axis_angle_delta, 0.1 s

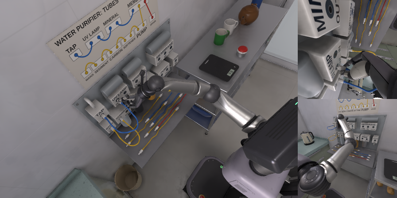R 635 127 1140, 68 74 0, -9 9 -99, 2, tips 12 29 104, 13 50 106, 6 38 53, -8 36 47. Base. Camera 211 270 1786, 43 -31 -85, -75 -65 -15

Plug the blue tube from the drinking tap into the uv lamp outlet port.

position: 0.9 -0.1 0.2; rotation: 0.40 -0.52 -0.76 0.1; gripper: 0.0; thumb: 0.5 3.4 -1.9; index: 0.8 -3.6 -2.2; middle: 0.0 0.0 0.1; ring: 0.0 0.0 0.0
base: 0.0 0.0 0.0
